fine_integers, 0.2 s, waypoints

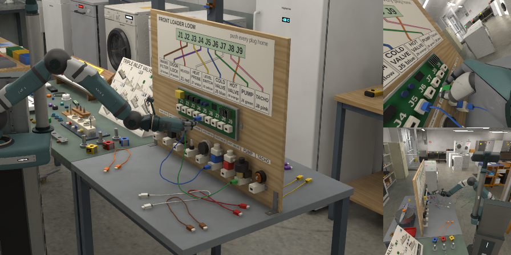R 163 762 261, -45 88 -15, 89 45 -6, 5, tips 11 31 125, 16 58 127, 6 45 62. Base. Camera 2279 348 995, -93 18 -33, 19 98 -1
16285,76167,26062,-9736,-14976,-7602,521,1105,3117,12465,1561,5777,12664,646,4500,6222,0,0,0

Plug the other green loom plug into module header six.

18364,71444,26117,-10082,-14953,-7821,0,1631,5207,11823,1901,3781,11923,644,4504,6219,1,0,0
